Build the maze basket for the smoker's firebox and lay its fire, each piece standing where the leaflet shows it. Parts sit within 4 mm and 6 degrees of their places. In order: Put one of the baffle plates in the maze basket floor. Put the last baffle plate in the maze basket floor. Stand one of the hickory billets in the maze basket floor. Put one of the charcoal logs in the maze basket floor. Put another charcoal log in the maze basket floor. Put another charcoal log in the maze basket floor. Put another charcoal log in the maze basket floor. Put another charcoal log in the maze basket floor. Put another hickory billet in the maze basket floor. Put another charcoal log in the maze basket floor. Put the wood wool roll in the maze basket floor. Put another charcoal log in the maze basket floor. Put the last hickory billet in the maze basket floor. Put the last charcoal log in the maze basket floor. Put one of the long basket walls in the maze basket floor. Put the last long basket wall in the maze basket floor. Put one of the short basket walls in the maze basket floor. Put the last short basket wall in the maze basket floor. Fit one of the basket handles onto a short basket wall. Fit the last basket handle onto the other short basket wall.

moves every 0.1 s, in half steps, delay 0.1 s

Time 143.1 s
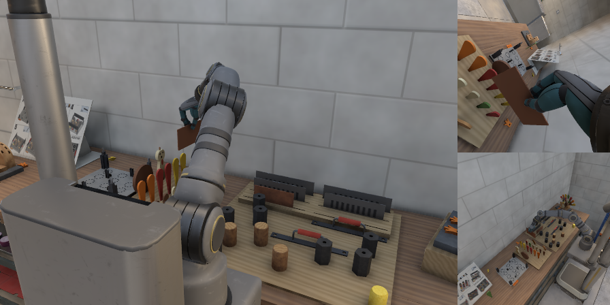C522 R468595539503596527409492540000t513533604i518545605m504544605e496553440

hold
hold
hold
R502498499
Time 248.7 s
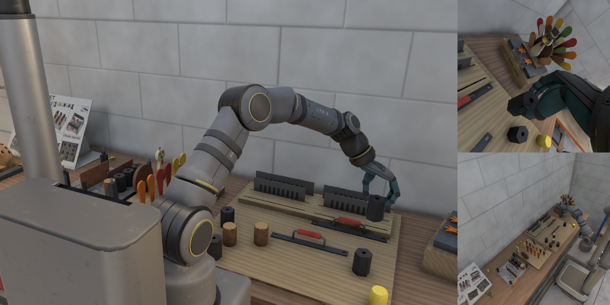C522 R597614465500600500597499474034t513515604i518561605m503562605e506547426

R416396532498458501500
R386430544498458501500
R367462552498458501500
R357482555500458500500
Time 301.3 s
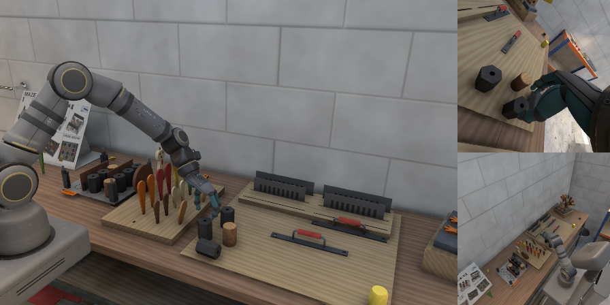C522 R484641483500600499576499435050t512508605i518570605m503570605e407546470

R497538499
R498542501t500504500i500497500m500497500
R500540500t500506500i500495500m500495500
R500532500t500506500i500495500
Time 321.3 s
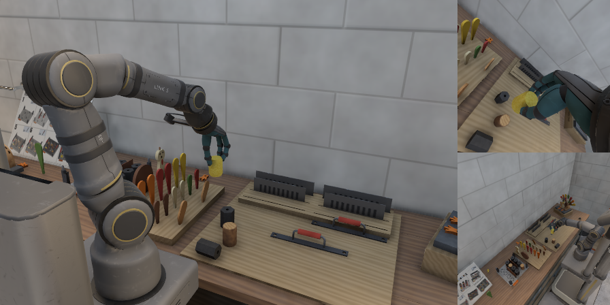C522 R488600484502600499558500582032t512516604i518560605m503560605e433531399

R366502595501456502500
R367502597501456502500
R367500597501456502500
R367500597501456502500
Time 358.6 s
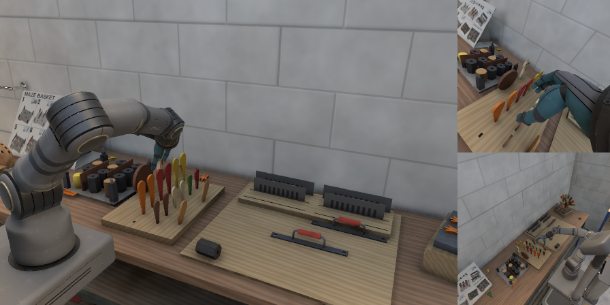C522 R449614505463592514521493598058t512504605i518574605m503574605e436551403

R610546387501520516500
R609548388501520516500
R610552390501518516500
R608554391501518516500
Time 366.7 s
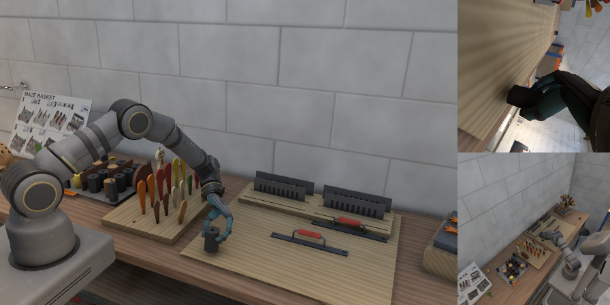C522 R489651466461562432587500450036t512514604i517563605m503561605e440569470

hold
R499504498506500494500
R498508497511500488500
R498514497511500488500
R499514498
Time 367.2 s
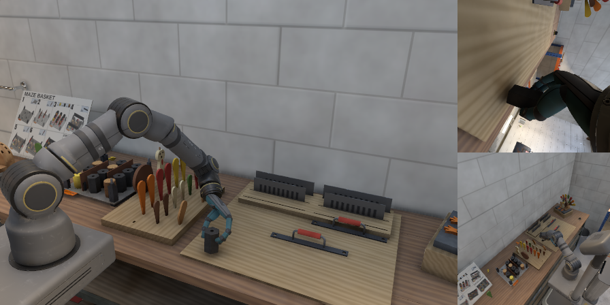C522 R489652466463566434587499450036t512514604i517563605m503561605e439567469

R500512500
R500510500t500513498i500491498m500495498
Rt500504500i500497500m500498500
Rt500499500i500501500m500501500
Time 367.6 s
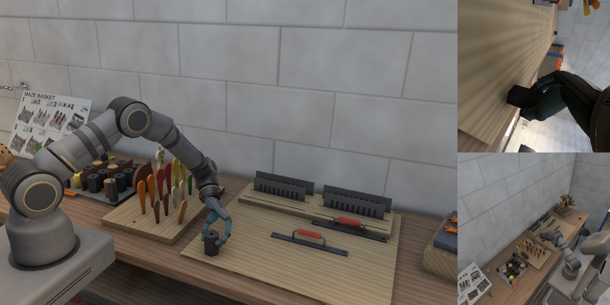C522 R489654466464567435587498450036t512513604i518563605m503561605e439567469

Rt500499500i500501500m500502500
Rt500498500i500502500m500502500
Rt500498500i500502500m500502500
Rt501495500i500506500m500507500
Rt501493500i500508500m500510500
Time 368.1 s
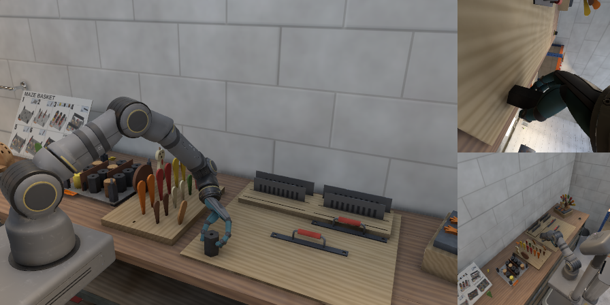C522 R489654466464567435587498450044t512510605i518567606m503565606e439567469

Rt501495500
Rt500497500
R501496502
R503480505e502492492
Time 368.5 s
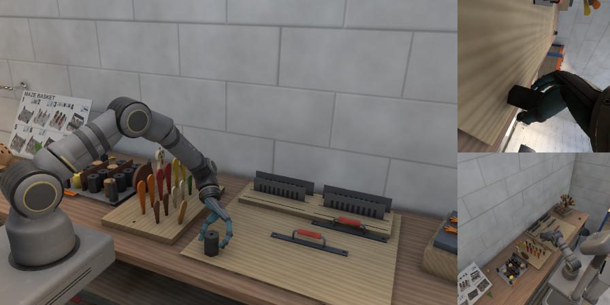C522 R489654466464567435587498450056t513505605i518573606m503573606e439567469

R506462510502502499500
R506450510509508492500
R506448506517514482500
R503454501524522475500
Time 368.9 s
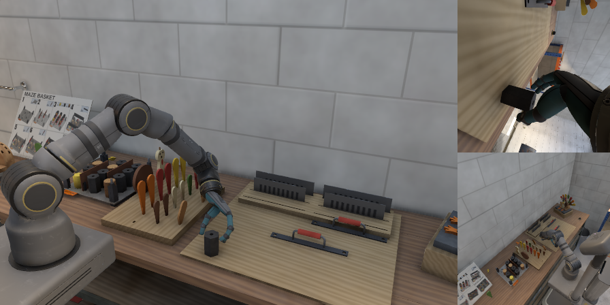C522 R490648467465570438585497448056t513505605i518573606m503573606e438564467

R502462496528526470500
R500470493532530468500
R499474491532530468500
R497478492533530467500
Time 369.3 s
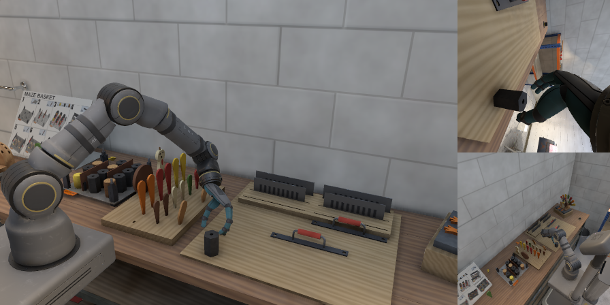C522 R490644467469582453578493437056t513505605i518573606m503573606e436558464

R497480492533530467500t500503500i500498500m501497500
R496482490533530467500i500499500m501499500
R496482490533530467500t500508500i500496500m500497499
R495484489532530468500t500501500i500501500m500499500
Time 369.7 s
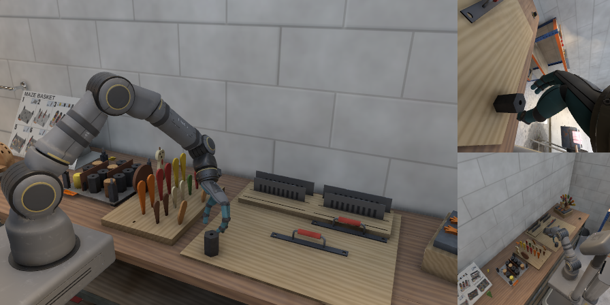C522 R490641466480595475564493423051t513508605i518572606m504571605e432549459

R496486490532530468500t500506500i500496500m500497500
R495494492532530468500t500498500i500499500m500500501
R496502493532528468500i500499500m500501500
R497506495523522476500m500501500
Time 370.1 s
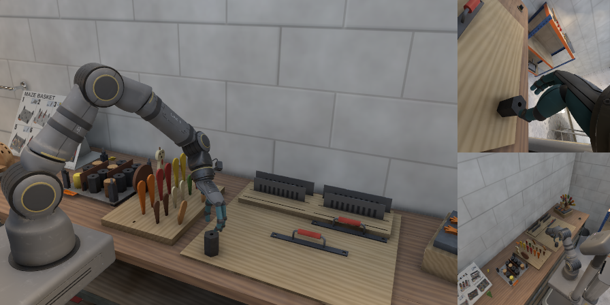C522 R490640466492599491552496415047t513510605i518570606m503570606e428545456

hold
hold
R500500500
hold
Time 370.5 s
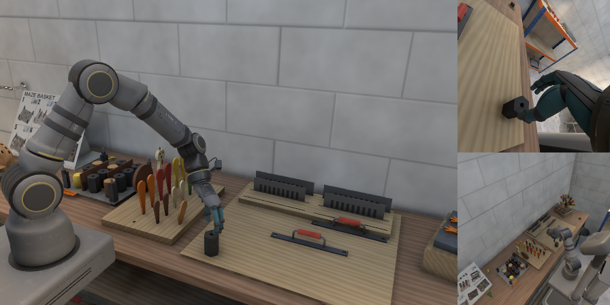C522 R490641465500600499545499411050t513508605i518570606m503571606e426543454

hold
R500512500501502502500
R500526500503504501500
R500538500
R501542502t500503500i500498500m500497500e523518509
R500540500t500505500i500496500m500495500
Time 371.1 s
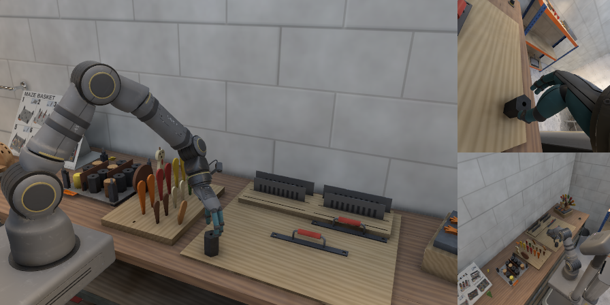C522 R489644465500600500544500410050t513508605i518570606m503571606e428545456

R501532502i500496500m500495500
R500522500t500504500i500495500m500495500
Rt500504500i500495500m500494500
Rt500504500i500494500m500494500
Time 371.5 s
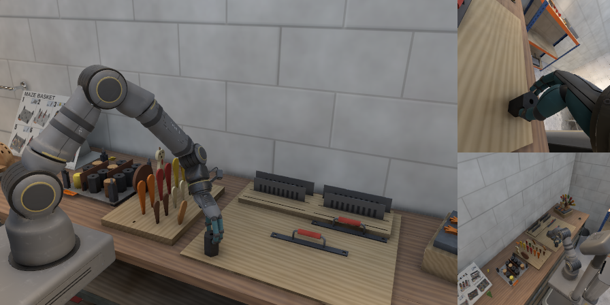C522 R490649466500600500543500410039t513513605i518565606m504565606e430546457

Rt500501500i500494500m500494500
Ri500498500m500499500
Rt500506499i500497499m500498499
R500496500t501512498i500495498m500498498
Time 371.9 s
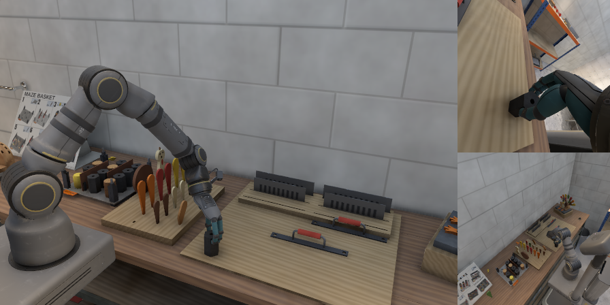C522 R490649465500600500543500410036t513513605i518561606m503561606e430546457

R500476500t501514497i500492498m500496498
R500450500t501513498
R500414500500496500500m500495499
R500384500500490500500i500491499
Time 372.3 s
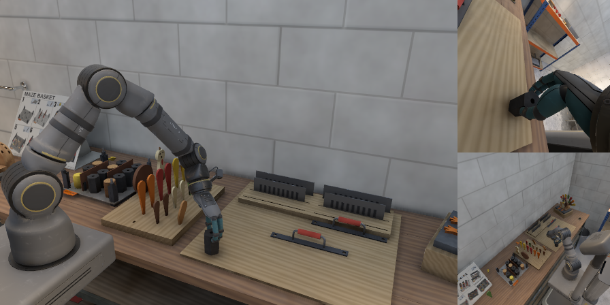C522 R490645466500600500543500410034t513515604i518561605m503562605e428544455

R500362500500478500500
R500348500498464501500
R500340500498454501500
R496340505498448501500
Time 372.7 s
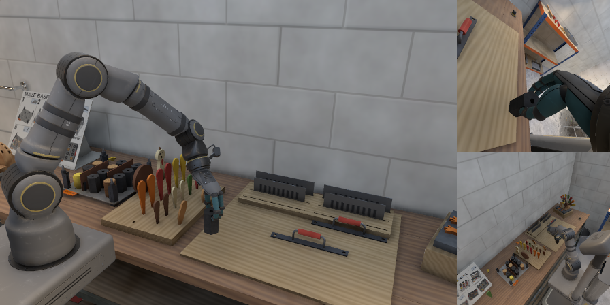C522 R490625466500600501554500416034t513515604i518561606m503561605e417535446

R487350527499448498500
R472368556499446498500
R455402590497446499500
R442438618498446501500
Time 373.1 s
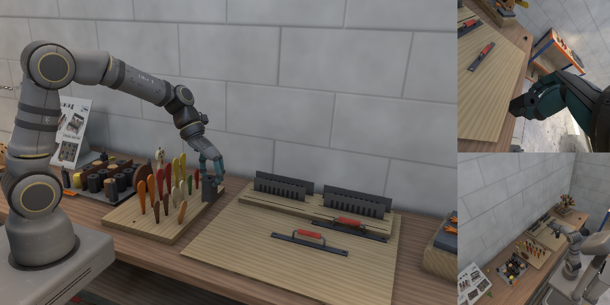C522 R487603470501600500575500434034t513515604i518561606m503561605e406531439

R434468635498446501500
R432486646500446500500
R430494647500446500500
R428498648500446500500
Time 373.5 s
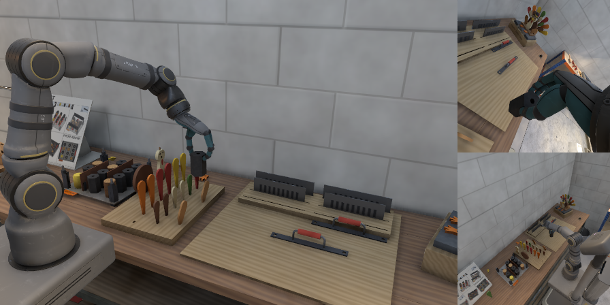C522 R478597490501600499590499457034t513515604i518561606m503561605e405531441

R428500648501446502500
R428500648501446502500
R428500648501446502500
R430500647500446500500
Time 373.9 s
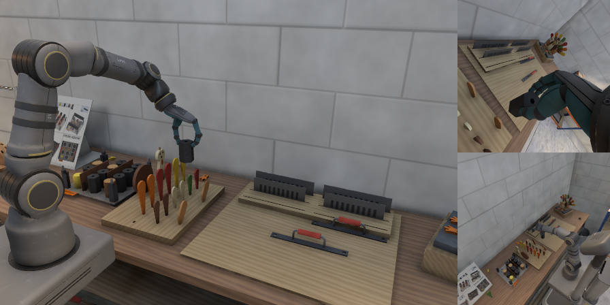C522 R468597509500600499598499481034t513515604i518561606m503561605e406532445

R428500648500444500500
R430500647500444500500e523530561
R430500647500444500500e523536566
R429498645500446500500e524542570
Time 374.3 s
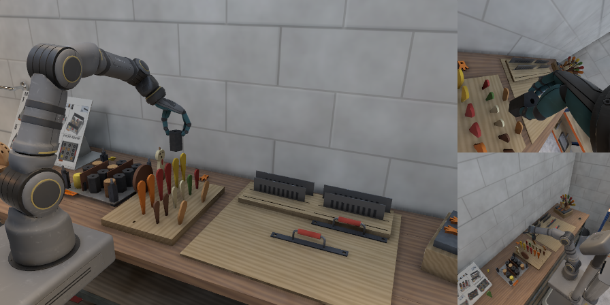C522 R456597534501600498599500513034t513515604i518561606m503561605e409536456

R433498640501446502500
R436498631503446501500
R448500612503450501500
R458500591502456499500
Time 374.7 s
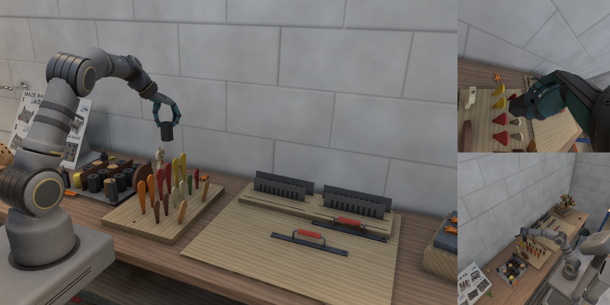C522 R446597556501600498592500540034t513515604i518561606m503561605e412543467

R474500559502470499500
hold
hold
hold
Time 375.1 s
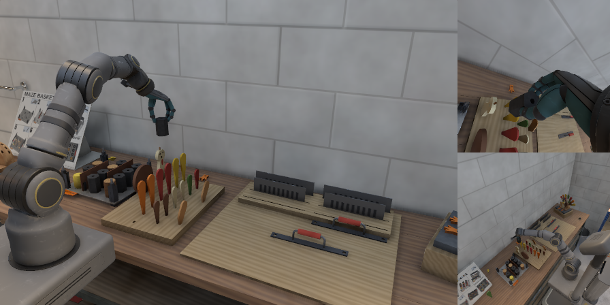C522 R441597565501600499584500554034t513515604i518561606m503561605e412547471

hold
hold
B500503500
B500511500
B500524500
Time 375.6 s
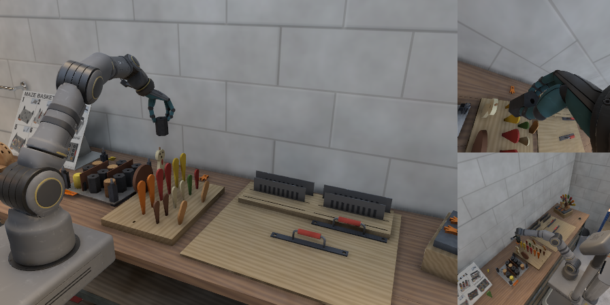C522 R441597565501600499584499555034t513515604i518561606m503561605e411547471

B500537500
B500548500
B500557500
B500565500
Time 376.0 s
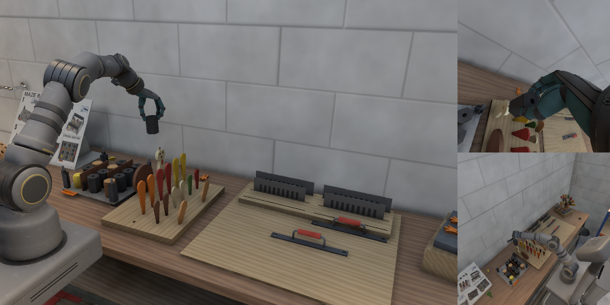C522 R427597572501600499584499555034t513515604i518561606m503561605e395547479

B500569500
B500571501
B500569501
R502498499 B500566500
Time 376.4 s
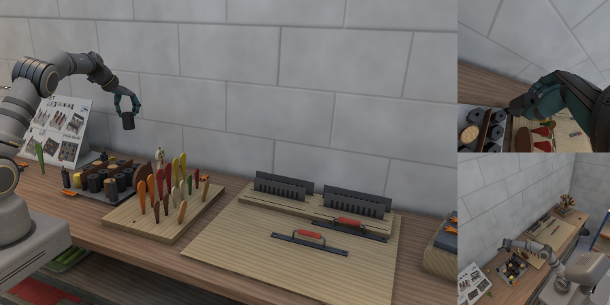C522 R402597584501600499584499555034t513515604i518561606m503561605e370547490

B499559500
B499551500
B500540500
B500528500
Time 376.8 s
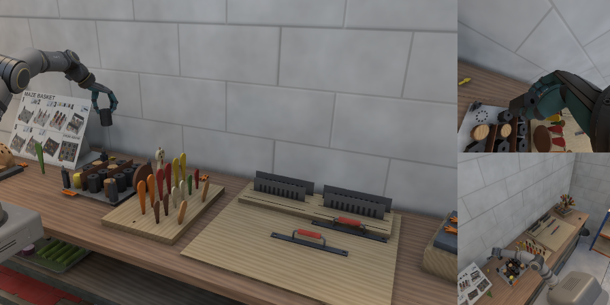C522 R380597593501600499584499555034t513515604i518561606m503561605e350547499

B500514500
hold
hold
hold
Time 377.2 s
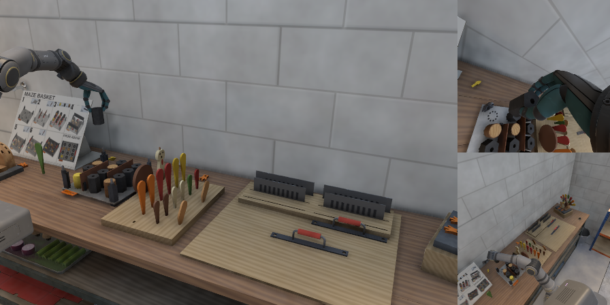C522 R376597595501600499584499555034t513515604i518561606m503561605e347547500

hold
hold
hold
R512520497
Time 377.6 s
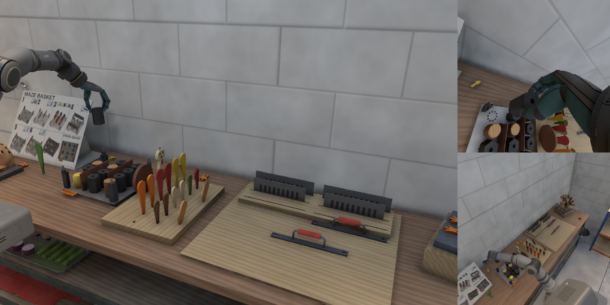C522 R376597595501600499584499555034t513515604i518561606m503561605e347547501

R520546494501500502500
R520584494
R515612498502500503500
R506628498
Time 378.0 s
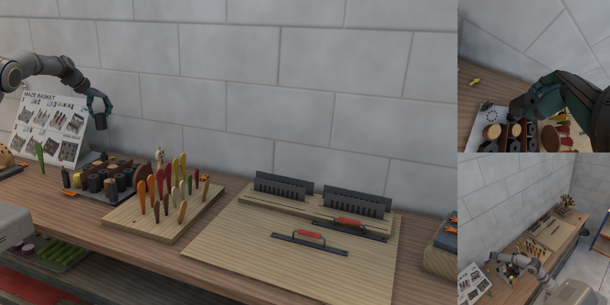C522 R379607595501600500584500555034t513515604i518561606m503561605e349548501

R503630498502498503500
R501614497
R501594497502498503500
R499562498
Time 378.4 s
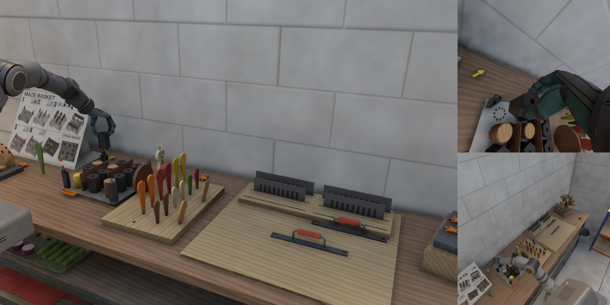C522 R379625595499600500583501555034t513515604i518561606m503561605e349551504

hold
hold
R502502499
hold
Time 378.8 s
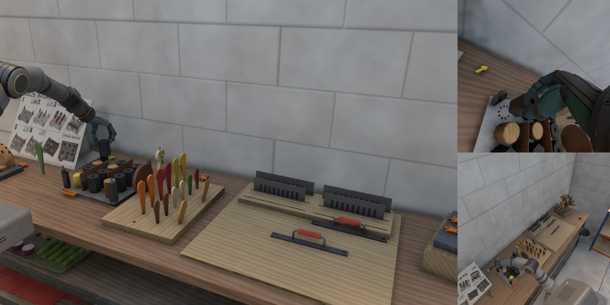C522 R379630595498600501583501556034t513515604i518561606m503561605e350552505

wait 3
R503498501i499491498
hold
hold
R502498499
hold
hold
R503510498
R503524498
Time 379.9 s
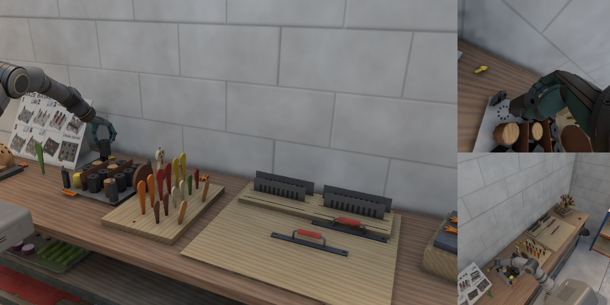C522 R379629595498600501583501556034t513515605i517560606m503561605e350552505

R503544498
R502558499
R502566499t500513498m501496500e507526519
R502570499
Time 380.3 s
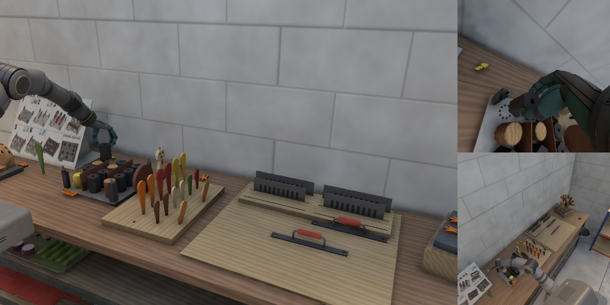C522 R379636594498600501583501556034t513515605i517560606m503561605e350555507

R502562499
R502552499
R500540500
R500528500t501510498i499494498m500497499
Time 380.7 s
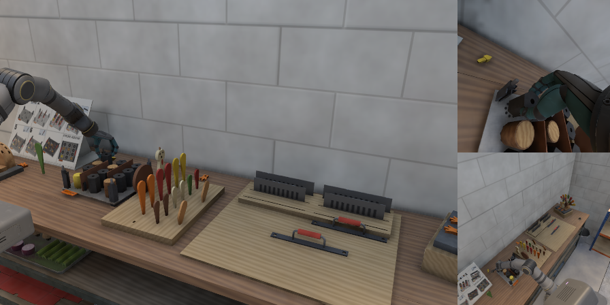C522 R379644594498600501583501556034t512515604i518560606m504561606e351558510

Rt500503500i500498500m500499500
Rt500499500i500501500m500501500
Rt500499500i500501500
Rt500498500i500502500m500502500
